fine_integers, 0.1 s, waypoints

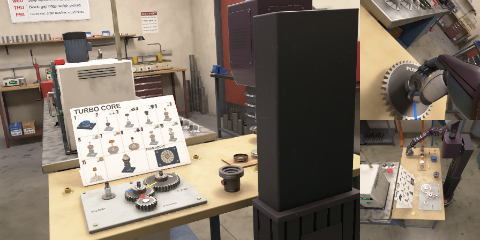R 539 -328 73, 0 0 -100, 100 8 0, 36, tips 14 14 105, 21 63 105, 4 63 106, -8 35 48, -18 34 44. Base. Camera -742 569 475, 91 -35 -22, -37 -93 -8
53890,-32828,7288,21293,23097,-46,3554,1353,1446,10472,2121,6268,10531,366,6252,10592,-819,3456,4770,-1826,3449,4363,0,0,0

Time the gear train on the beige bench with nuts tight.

51105,-31713,12288,21999,22448,-46,2112,1668,5125,9061,1807,4203,9918,421,4267,9811,-823,3467,4744,-1800,3454,4363,55,-38,-6
